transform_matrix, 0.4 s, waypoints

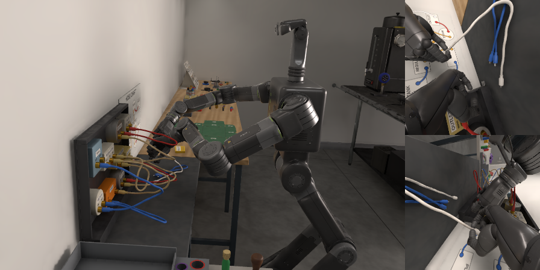R 583 -160 953, 70 18 -69, -25 97 0, 0, tips 16 37 106, 19 54 109, 7 45 63, -10 43 56, -22 42 51. L 568 -23 923, 53 49 -69, -54 83 18, 10, tips 18 -29 106, 17 -65 108, 6 -43 74, -10 -40 66, -21 -39 60. Base. Camera 309 1445 1513, 3 -96 -29, -100 -4 4
right matrix: -0.672 -0.247 0.699 0.583 -0.172 0.969 0.177 -0.160 -0.721 -0.002 -0.693 0.953; gripper: 0.000; thumb: 0.016 0.037 0.106; index: 0.019 0.054 0.109; middle: 0.007 0.045 0.063; ring: -0.010 0.043 0.056; little: -0.022 0.042 0.051
left matrix: -0.654 -0.536 0.534 0.568 -0.273 0.825 0.495 -0.023 -0.705 0.178 -0.686 0.923; gripper: 0.010; thumb: 0.018 -0.029 0.106; index: 0.017 -0.065 0.108; middle: 0.006 -0.043 0.074; ring: -0.010 -0.040 0.066; little: -0.021 -0.039 0.060
base: 0.000 0.000 0.000

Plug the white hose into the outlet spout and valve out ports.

right matrix: -0.672 -0.247 0.699 0.583 -0.172 0.969 0.176 -0.159 -0.721 -0.002 -0.693 0.953; thumb: 0.018 0.046 0.102; index: 0.020 0.046 0.104; middle: 0.007 0.044 0.063; ring: -0.010 0.042 0.056; little: -0.021 0.041 0.052
left matrix: -0.454 -0.759 0.467 0.547 -0.526 0.651 0.547 -0.044 -0.719 0.003 -0.695 0.858
